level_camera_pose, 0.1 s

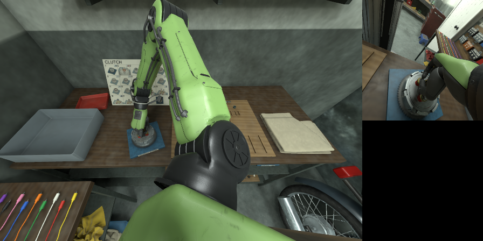R -187 539 342, 0 100 0, -24 0 -97, 0, tips 18 35 106, 19 56 108, 6 44 64, -10 42 56. Base. Head -66 52. Camera 634, 0 79 61, 100 0 0
R453635336500600500476500403000t500500500i500500500m500500500r500500500 B500500500 E500500

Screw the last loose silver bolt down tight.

R453635336500600499463499407000t501507497i501492496
